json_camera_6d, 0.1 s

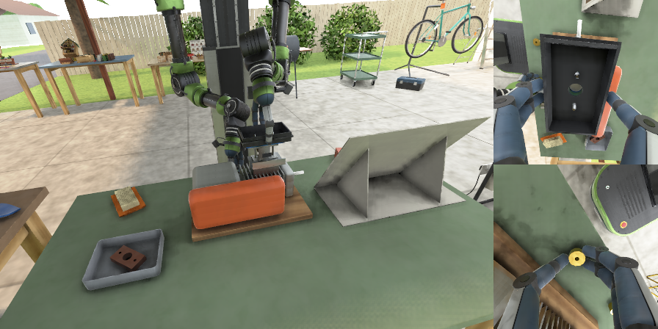R -43 30 944, 6 85 52, 30 -51 80, 19, tips 0 -18 146, 12 18 147, -12 17 147. L 50 -97 711, 6 85 52, 20 50 -84, 91, tips 0 54 145, 12 -54 147, -12 -54 146. Base. Camera 532, -6 -85 -52
{"right": {"position": [-0.043, 0.030, 0.944], "rotation": [-0.951, -0.109, 0.288, 0.302, -0.512, 0.804], "gripper": 0.019, "thumb": [0.000, -0.018, 0.146], "index": [0.012, 0.018, 0.147], "middle": [-0.012, 0.017, 0.147]}, "left": {"position": [0.050, -0.097, 0.711], "rotation": [0.979, -0.152, 0.138, 0.197, 0.504, -0.841], "gripper": 0.091, "thumb": [0.000, 0.054, 0.145], "index": [0.012, -0.054, 0.147], "middle": [-0.012, -0.054, 0.146]}, "base": [0.000, 0.000, 0.000]}

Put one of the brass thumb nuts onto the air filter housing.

{"right": {"position": [-0.043, 0.030, 0.944], "rotation": [-0.951, -0.109, 0.288, 0.302, -0.512, 0.804], "gripper": 0.003, "thumb": [0.000, -0.017, 0.146], "index": [0.012, 0.018, 0.146], "middle": [-0.012, 0.014, 0.147]}, "left": {"position": [0.050, -0.101, 0.710], "rotation": [0.979, -0.152, 0.138, 0.197, 0.504, -0.841], "gripper": 0.095, "thumb": [0.000, 0.057, 0.145], "index": [0.012, -0.057, 0.147], "middle": [-0.012, -0.057, 0.146]}, "base": [0.000, 0.000, 0.000]}
